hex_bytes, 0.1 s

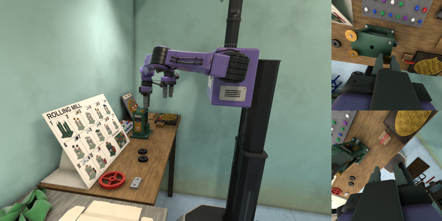R 23 220 1220, 0 100 0, 74 0 68, 40. L -108 274 1150, -1 100 0, 17 1 99, 22. Base. Camera 452, 1 25 97, 100 -4 0

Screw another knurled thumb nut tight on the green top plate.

800800800800800800943801800806800800800E13800800800
